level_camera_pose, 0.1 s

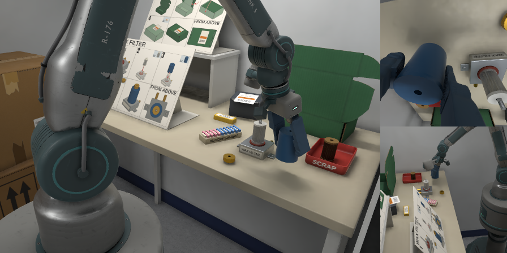R 253 340 692, 29 94 15, -46 0 89, 62. Camera 432, 1 41 91, 100 -3 0
R563585423529594515454500589062

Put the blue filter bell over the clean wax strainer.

R560574431528594517449500586055
